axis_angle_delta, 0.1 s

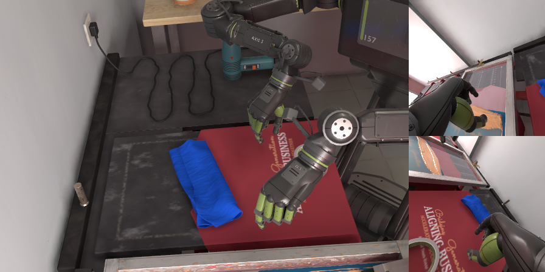R 423 -137 110, -1 1 -100, 98 -19 -1, 22, tips 15 21 125, 16 72 125, 6 44 74, -10 40 66, -22 39 60. L 684 79 192, 18 -4 -98, -97 18 -18, 28, tips 15 -17 124, 15 -77 125, 6 -44 74, -10 -41 66, -21 -39 60. Camera 1164 428 946, -50 -55 -66, -68 72 -8

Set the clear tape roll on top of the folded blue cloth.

right position: -1.1 4.0 -0.6; rotation: -0.19 -0.06 0.98 3.3; gripper: 2.2; thumb: 0.0 0.0 0.0; index: 0.0 -0.1 0.0; middle: 0.0 0.0 0.0; ring: 0.0 0.0 0.0; little: 0.0 0.0 0.0
left position: -0.3 1.8 0.5; rotation: 0.17 0.37 0.91 3.1; thumb: 0.0 -0.1 0.0; index: 0.0 -0.1 0.0; middle: 0.0 0.0 -0.1; ring: 0.0 0.1 -0.1; little: 0.0 0.0 0.0
